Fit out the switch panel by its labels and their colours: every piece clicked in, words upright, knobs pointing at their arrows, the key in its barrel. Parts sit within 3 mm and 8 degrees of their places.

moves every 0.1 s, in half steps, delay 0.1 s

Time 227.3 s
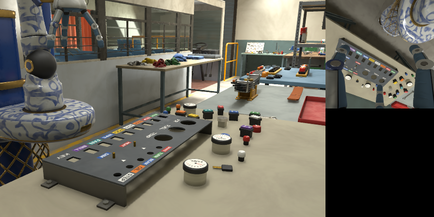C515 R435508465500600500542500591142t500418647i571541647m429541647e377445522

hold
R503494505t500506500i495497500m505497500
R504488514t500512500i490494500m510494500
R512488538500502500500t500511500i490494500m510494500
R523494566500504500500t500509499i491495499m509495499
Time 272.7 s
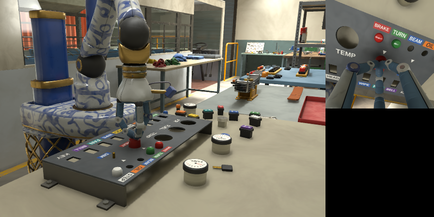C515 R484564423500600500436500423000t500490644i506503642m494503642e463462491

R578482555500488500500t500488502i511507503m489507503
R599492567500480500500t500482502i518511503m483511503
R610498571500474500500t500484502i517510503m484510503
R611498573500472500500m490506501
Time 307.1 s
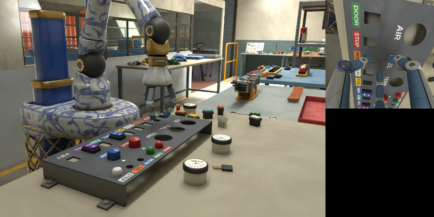C515 R496562470499600500564500423042t500470647i525515647m475514647e450449515

R582500601502550499500
R584500600502552499500
R584500600502552499500
R582500598500550497500
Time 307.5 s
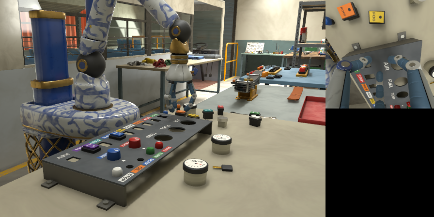C515 R516562494499600500527500404042t500470647i526515647m475515647e457450520

R582500598500550497500
R581500600500546497500
R580504598502542499500
R571510587502534499500
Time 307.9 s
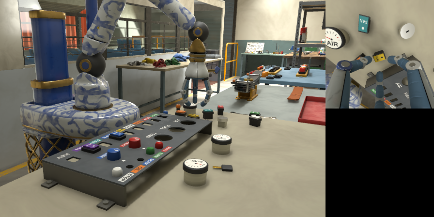C515 R533562515500600499491499400043t500470647i526515647m475515647e467453526

R559520573500524497500
R537528545500512497500
R518532522
R506522505502502499500
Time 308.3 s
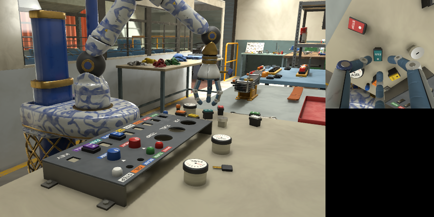C515 R545565530500600500474499404043t500470647i526515647m475515647e477459532

hold
hold
hold
hold
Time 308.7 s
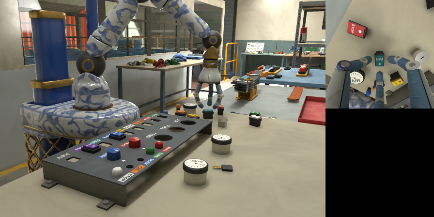C515 R546569532500600500472500404043t500470647i526515647m475515647e479460532

R494508499
R491518501500498500500
R494524502
R497526500t500503500i497498500m503498500
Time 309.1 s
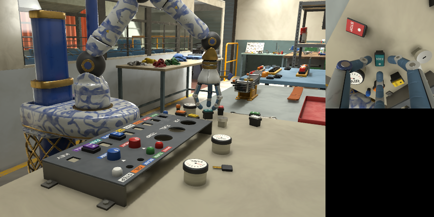C515 R546570532500600500472500404043t500470647i526515647m475515647e479460532

R499522498t500505500i495497500m505497500
R500514500t500505500i495497500m505497500
R500506500t500505500i495497500m505497500
Rt500505500i495497500m505497500
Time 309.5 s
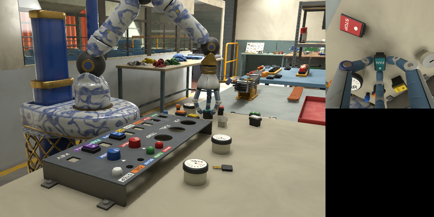C515 R545575532500600500473500404033t500475647i522513647m479512647e481462532

Rt500501500i499499500m505497500
Rt500503499i495497498m505497498
R500498500t500507497i491495495m508495495
R500486500t500509496i489494494m510495494
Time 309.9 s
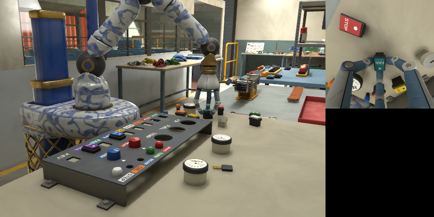C515 R545575532500600500473500404028t500477647i520511647m482510647e481462532

R499468498500498500500
R491444487500494500500
R480430472500486500500i490493496
R460432447498474501500m509495496
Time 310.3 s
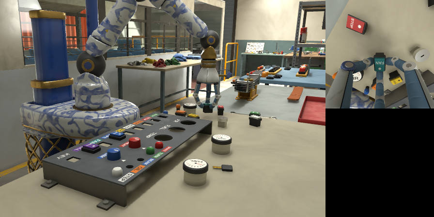C515 R544567530500600500476500403026t500478646i519511646m483510646e477459531

R443442427498464501500t500508497i489493495
R432460411501450502500
R425476401501438502500
R424490400500432503500
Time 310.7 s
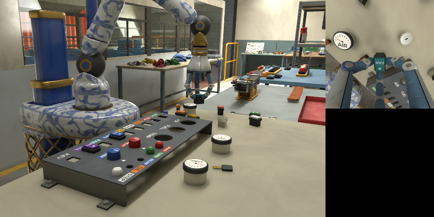C515 R532556514501600500507500400026t500478646i519511646m483510646e464452526

R425496401500428503500
R425500401500426503500
R424500400498426501500
R424500400498426501500
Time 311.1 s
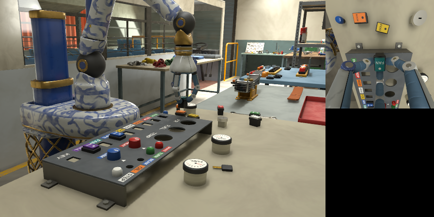C515 R518555495500600501551500414026t500478646i519511646m483510646e454449521

R424500400500424503500i490492495
R424502400500424503500
R424500400498426501500
R424500400498424501500
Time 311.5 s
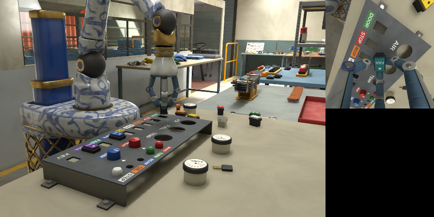C515 R499555471500600501592500460026t500478646i519511646m483510646e448448517

R425500401500426503500
R424500400500426503500
R424500400498428501500
R425502401498436501500
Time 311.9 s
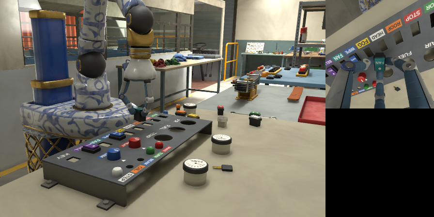C515 R483555450500600501599500514026t500478646i519511646m483510646e446449509

R426506403498446501500
R436512413498460501500
R447518429498472501500
R468526454498484501500
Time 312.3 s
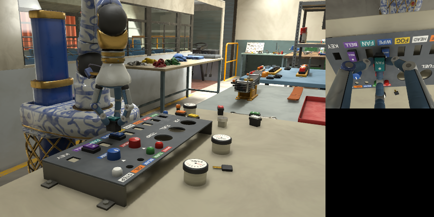C515 R468557430500600501588500547026t500478646i519511646m483510646e445453498

R484530477498492501500e495512472
R497518492
R499506498
R500500500
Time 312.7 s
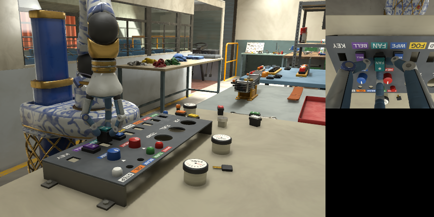C515 R465562425500600500585500552026t500478646i519511646m483510646e444456491

hold
Rt500509496i490492494m508494496
hold
hold
R502504499498502497500
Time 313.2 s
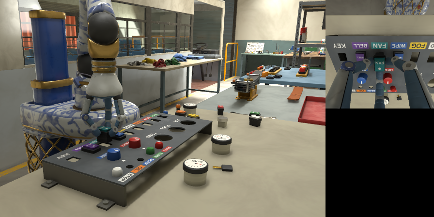C515 R465562425500600500585500552026t500478646i519511646m482510646e444456491

R502508496
R500510497
R502510499500500497500i490492496m508496497
R500510500
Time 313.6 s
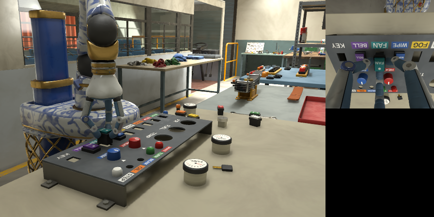C515 R465563425501600499586500551026t500478646i519511646m482509646e444456491

R498508501
R500506500
hold
hold
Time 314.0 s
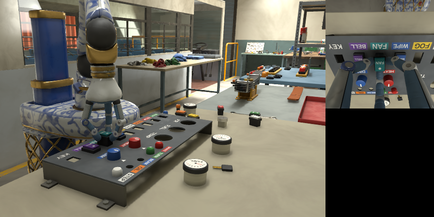C515 R465565425502600499586499551026t500478646i519511647m483510646e444456490

hold
R500506500
R500512500i490491494
R500512500
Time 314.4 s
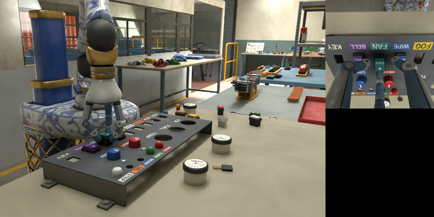C515 R465566425502600499586499551026t500478646i519511647m483510646e444457490

R501508502t500507497i492493496m505496497
R501506502t500502499i497498499m502499499
Rt500499500i500501500m500501500
Rt500499500i501501500m499501500
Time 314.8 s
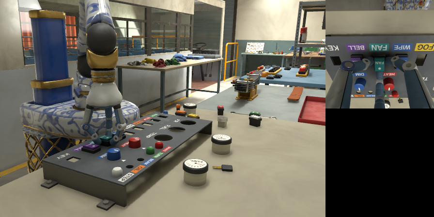C515 R466568425502600499586499551028t500477646i520511647m482510646e444457489

Rt500499500i502501500m498501500
Rt500498500i502501500m498501500
Rt500498500i502501500m498501500
hold
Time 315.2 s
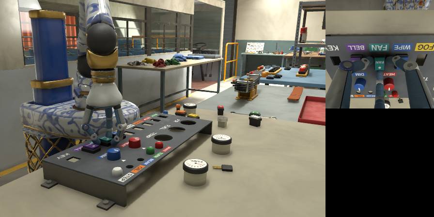C515 R466568425502600499586499551033t500474646i522512647m480511646e444457489

R500496500i501501500m497502500
R500488500
R500478500t500502500i497498500m502499500
R495476503500500503500t500508500i492495500m508495500
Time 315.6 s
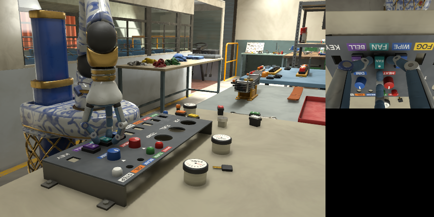C515 R466566425502600499586499551036t500474646i523513647m478513646e444457489

R492480506501500504500t500511500i489494500m510494500
R493488505502500503500t500512500i489494500m510494500
Rt500502499i496498498m503498499
Rt500505498i492495496m508496497
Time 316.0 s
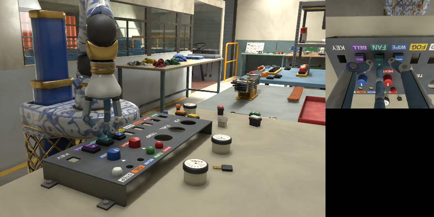C515 R464563426500600500586500551012t500486647i512507647m488507647e444455492

R500502500t500501500i499500500m501500500
Rt500503500i496498499m503498499
R500504500t500505498i494497497m505497497
R502512499t500500501i501500501m500500501
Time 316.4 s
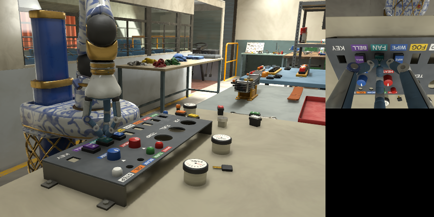C515 R464563426500600500586500551005t500488646i508505645m491505645e444456491

R502522499t500499501i501500501m500500501
R500528500t500502499i497498498m504498498
R498534501t500499501i501500501m499500501
R501536502t500502500i497498499m502498499
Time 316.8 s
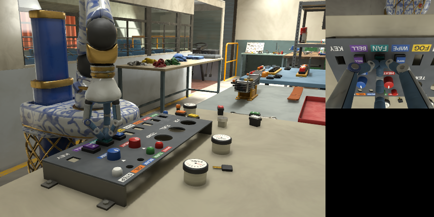C515 R464565426500600499586500551001t500490644i507504644m493504644e444456490

Rt500504499i494496497m506496497
Rt500505498i493495496m507495496
hold
R503526505
R509502509
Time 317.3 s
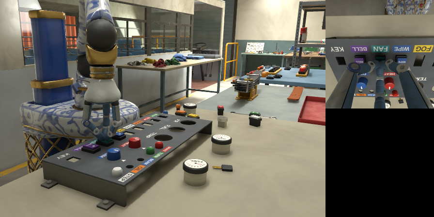C515 R464566425500600499586501551000t500491643i506504643m494504643e444456490

R520478518i494497498
R544470537502506499500t500498501i500501500m500501500
R565476557500512500500t500486502i512508502m488508502
R584490570500518500500t500478502i520512502m480512502
